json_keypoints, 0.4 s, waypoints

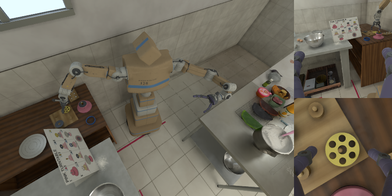R 44 -815 67, -6 -37 -93, -98 18 -1, 86, tips 0 -52 146, 0 51 147. L 435 292 368, 8 -99 -7, -100 -7 -5, 126, tips 0 75 146, 0 -74 147. Base. Camera 786 -300 1235, -48 20 -85, 27 96 7
{"right": {"points": [51.4, -770.3, 178.6, 96.3, -824.1, 67.6, -8.3, -805.3, 67.1], "thumb": [0.0, -52.0, 146.3], "index": [0.0, 50.9, 146.9]}, "left": {"points": [426.0, 411.0, 376.7, 362.2, 286.3, 364.9, 507.8, 296.9, 371.8], "thumb": [0.0, 74.5, 146.0], "index": [0.0, -74.1, 146.5]}, "base": [0.0, 0.0, 0.000]}

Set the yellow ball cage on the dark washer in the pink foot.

{"right": {"points": [52.1, -770.4, 161.8, 93.0, -823.5, 50.8, -3.5, -806.4, 50.4], "thumb": [0.0, -49.5, 146.3], "index": [0.0, 48.5, 146.9]}, "left": {"points": [426.1, 411.0, 376.6, 362.4, 286.4, 364.8, 507.9, 296.9, 371.8]}, "base": [0.1, 0.2, 0.000]}
